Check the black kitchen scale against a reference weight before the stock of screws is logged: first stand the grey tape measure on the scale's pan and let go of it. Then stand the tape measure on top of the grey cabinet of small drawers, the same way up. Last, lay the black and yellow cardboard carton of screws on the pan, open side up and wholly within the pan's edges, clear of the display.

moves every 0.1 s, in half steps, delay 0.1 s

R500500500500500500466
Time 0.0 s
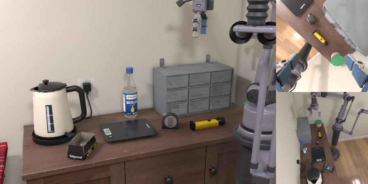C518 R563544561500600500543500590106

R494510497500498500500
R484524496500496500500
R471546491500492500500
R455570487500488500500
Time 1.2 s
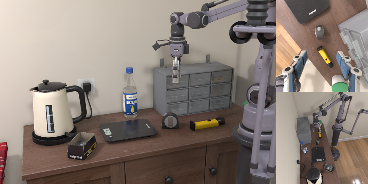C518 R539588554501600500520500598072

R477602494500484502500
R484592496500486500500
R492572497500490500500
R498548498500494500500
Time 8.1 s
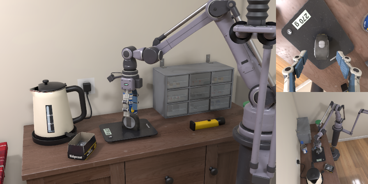C518 R492617543500600500540500592071

R500550498
R500540498
R500524500
R500512500
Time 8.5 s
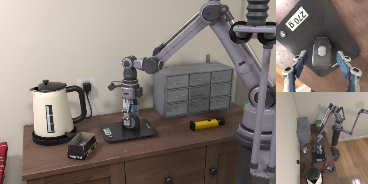C518 R492626543500600500540500592071

R500504500
hold
R500500500500502500460
R500500500500502500460
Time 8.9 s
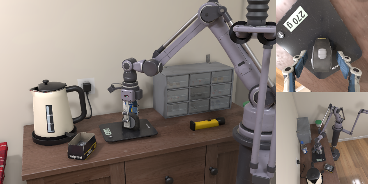C518 R492627543500600500540500592071

R500500500500500500460
R500500500500500500477
hold
hold
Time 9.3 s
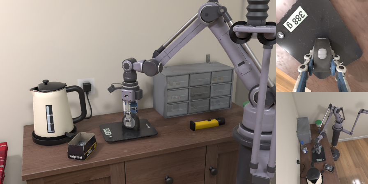C518 R492627543500600500540500592031

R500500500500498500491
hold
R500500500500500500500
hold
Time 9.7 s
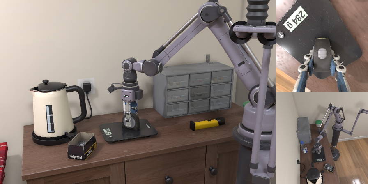C518 R492627543500600500540500592031

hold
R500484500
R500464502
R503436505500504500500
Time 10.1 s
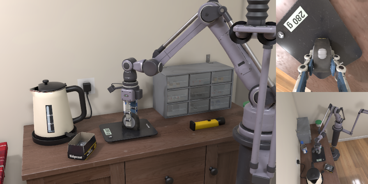C518 R492626543500600500540500592031

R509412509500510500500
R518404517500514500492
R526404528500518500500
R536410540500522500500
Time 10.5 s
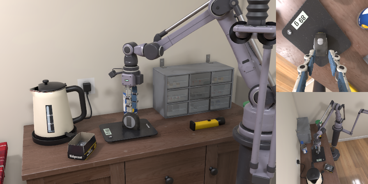C518 R494610545500600500546500589033

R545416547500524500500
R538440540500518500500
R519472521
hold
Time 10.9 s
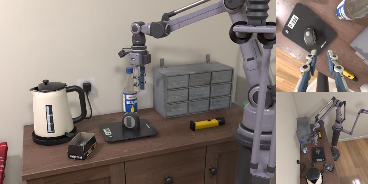C518 R502592553500600500558500581024

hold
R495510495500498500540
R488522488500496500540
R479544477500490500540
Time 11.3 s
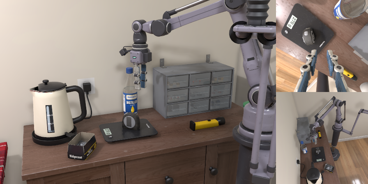C518 R502592554500600500559500581025

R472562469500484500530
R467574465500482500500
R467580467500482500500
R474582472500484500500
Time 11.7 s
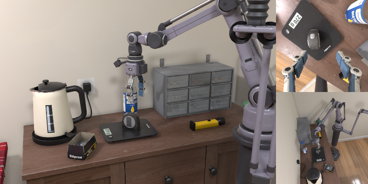C518 R497605548500600500550500587072

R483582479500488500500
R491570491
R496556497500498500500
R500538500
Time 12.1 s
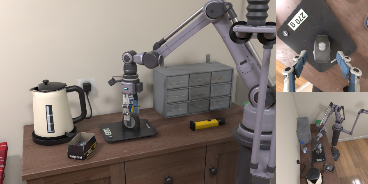C518 R493622543500600500542500591071

R500522500
R500508500
R500502500
R500500500500500500460
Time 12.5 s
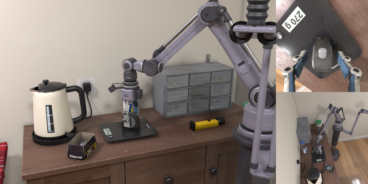C518 R492627543500600500542500591072

R500500500500500500460
R500500500500500500460
R500500500500500500475
hold
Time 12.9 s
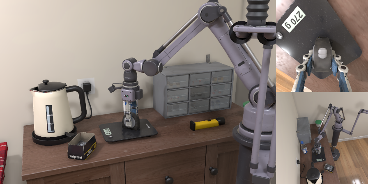C518 R492627543500600500542500591031

hold
R500500500500500500491
hold
hold
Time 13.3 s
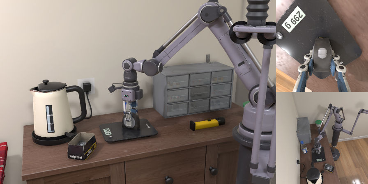C518 R492627543500600500542500591031

R500484500
R500464500
R502434502500504500500
R505410507500510500500
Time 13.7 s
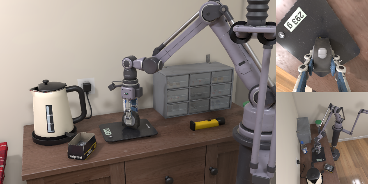C518 R492624543500600500542500591031

R512398512500516500500
R517396519500520500500
R528400531500520500500
R536408540500520500500
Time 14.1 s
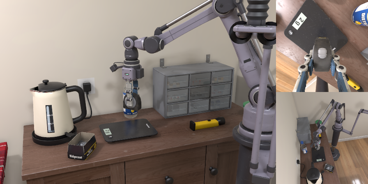C518 R495603546500600500552500586031

R547418548500522500500
R554428557502522500500
R561436564502522500500
R563446566500522500500
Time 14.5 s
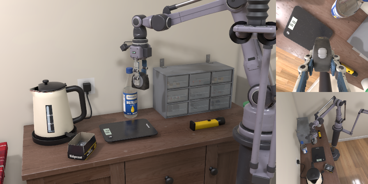C518 R505585556500600500564500576031

R566454571500522500500
R570462574500520500500
R571468576500520500500
R573474576500522498500
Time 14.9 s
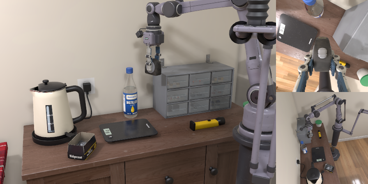C518 R519575571500600500576501565031

R573480576502522498500
R573486576502522500500
R573496576500522500500
R570508574500520498500
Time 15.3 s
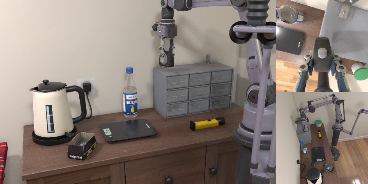C518 R535571587500600500585500552031

R554524555502514498500
R533538535
R514538516500502500500
R503528505
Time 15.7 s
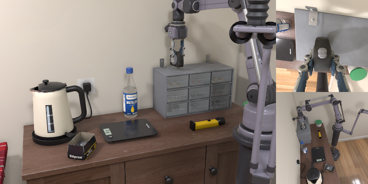C518 R546575599500600500590500543031

R498516498
R498506498
R498504500
hold
hold
R500498500
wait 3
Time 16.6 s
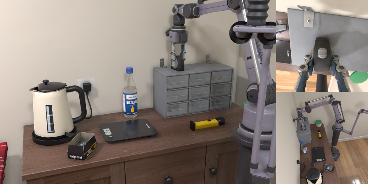C518 R547579600500600500591500542031

R500500500500500500540
hold
hold
hold
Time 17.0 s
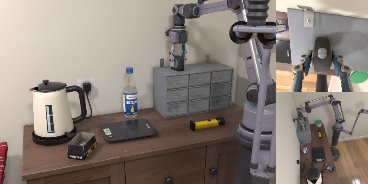C518 R547579600500600500591500542058

hold
hold
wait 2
R498486500
R498468498
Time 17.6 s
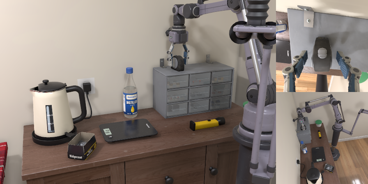C518 R547579600500600500591500542071

R495438495
R489412490
R472410473500504500500
R452428454500510500500
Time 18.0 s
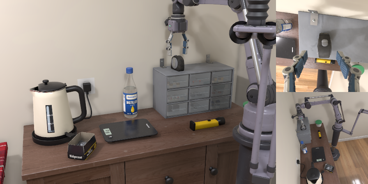C518 R545564598500600500591500542071

R437462438502514500500
R426496426502514500500
R423522423500514500500
R425536426498516500529
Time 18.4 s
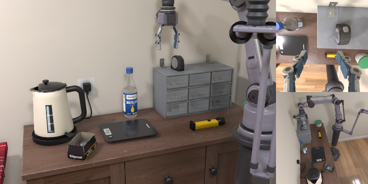C518 R531558584500600501594499533071

R428544428498516500500
R428546428500516502500
R428544428500516502500
R428544428500514500500
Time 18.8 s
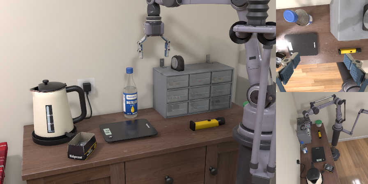C518 R515568569500600501598500521100

R430546428498514500500
R428546428498516502500
R428546430500516502500
R428546430500514500500
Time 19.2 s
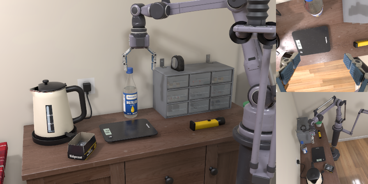C518 R500578553500600500600500510100

R430546428498514500500
R430546428498516500500
R428546428500516502500
R428544430500516502500
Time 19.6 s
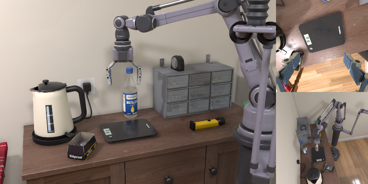C518 R485588538501600500600499498100

R428544430500514500500
R428546428500514500500
R428548428500516502500
R430548430500516502500
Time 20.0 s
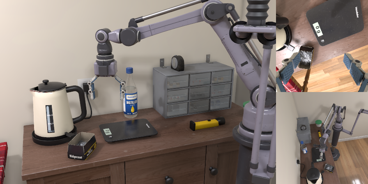C518 R469598523500600501599500487100

R432550431498514500500
R433552433498514500500
R440554442500512502500
R451552452500510502500
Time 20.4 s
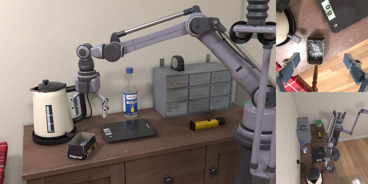C518 R454609508501600500597499476100

R470542469
R486530486500502500500
hold
R498504500
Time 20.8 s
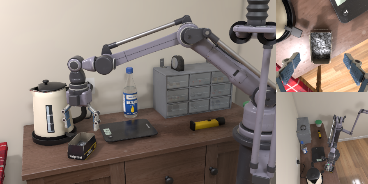C518 R448617502500600500596500473100

hold
R500500500
R500502500
R500512500
R498524500
R496546501500498500500
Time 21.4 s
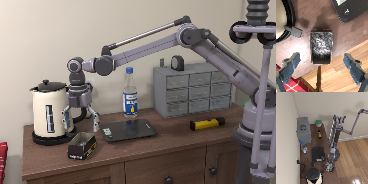C518 R448618502500600500596500473100

R496564501
R498564502
R500552500
R500536500
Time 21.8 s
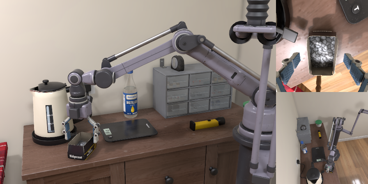C518 R448630503500600500596500473100

R500522500
hold
R500502500
R500500500500500500468
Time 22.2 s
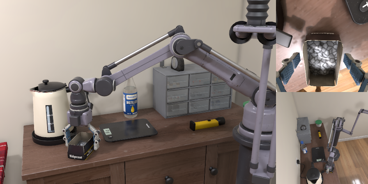C518 R448635503500600500596500473100

hold
hold
hold
hold
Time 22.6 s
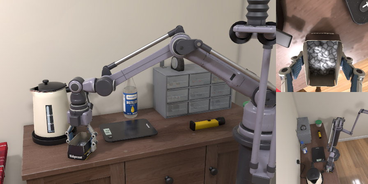C518 R448635503500600500596500473071

hold
R498500500500500500496
hold
hold
R500500500
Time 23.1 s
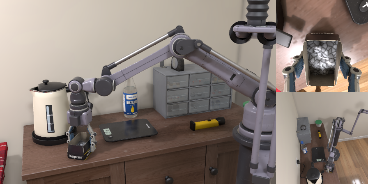C518 R448635503500600500596500473071

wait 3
R500486500
R504468501500498500500
R521448505500494500500
R545434513500488500500
R572448521500482500500
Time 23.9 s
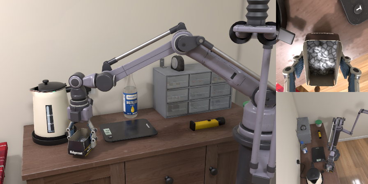C518 R449630503500600500597500476071

R591470528500476500500
R592482545500474500500
R584486558498474500500
R576488570498474498500
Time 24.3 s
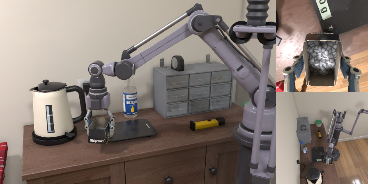C518 R467622509499600500600501492071

R569486577500474498500
R562488584502474500500
R557492588500474500500
R554504585500474500500
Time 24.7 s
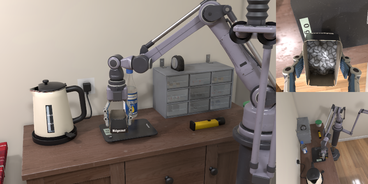C518 R482620526500600500599500512071

R549518578500476498500
R534534556502482498500
R519542531502490500500
R506534511
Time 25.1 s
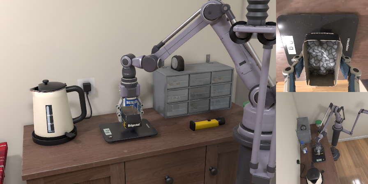C518 R492624542500600500596500528071

R502522502
R500512498
R500506498
hold
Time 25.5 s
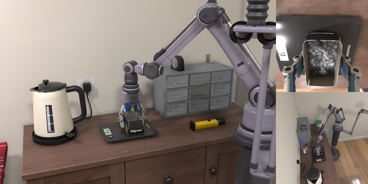C518 R493631543500600500595500530071

hold
R498502500498500500529
hold
hold
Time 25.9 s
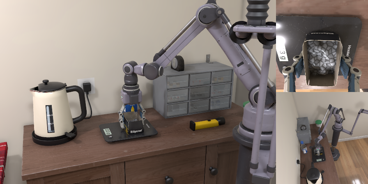C518 R493631543500600500595500530073

hold
hold
hold
R500492500
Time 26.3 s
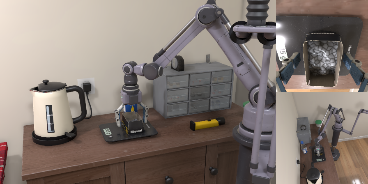C518 R493631543500600500595500530100

R500478500
R500454500
R500426500
R500414500
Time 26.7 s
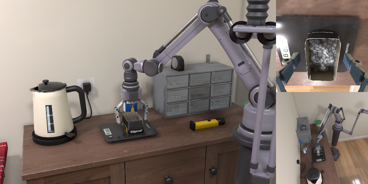C518 R493626543500600500595500530100

R500418500
R500436500
R500456500
R500476500
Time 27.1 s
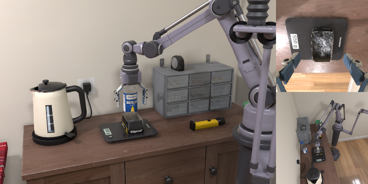C518 R493609543500600500595500530100

hold
hold
R500500500
hold
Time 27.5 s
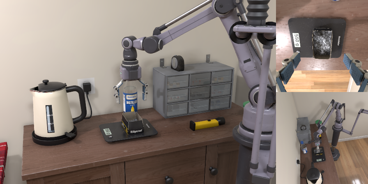C518 R493606543500600500595500530100

hold
hold
hold
hold
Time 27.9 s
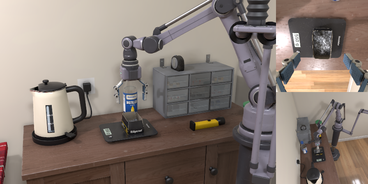C518 R493606543500600500595500530100

hold
hold
hold
hold
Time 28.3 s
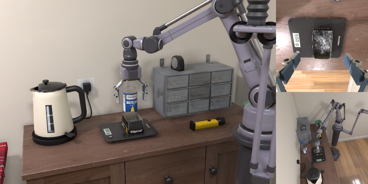C518 R493606543500600500595500530100

done
